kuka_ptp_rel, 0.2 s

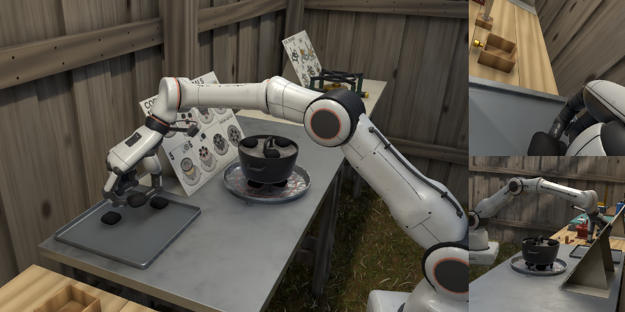R joints 27 44 55 13 82 -101, 761 -214 66, 0 0 -100, 77 64 0, 23, tips 24 36 155, 24 98 156, 9 64 89, -14 60 80, -31 59 72. Torso joints 339. Base. Camera 428 708 638, 8 -90 -42, -99 -10 2

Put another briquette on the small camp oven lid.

PTP_REL {A1 3.12, A2 -1.78, A3 -0.66, A4 -1.45, A5 3.15, A6 -0.60}
GRIP(8.2)
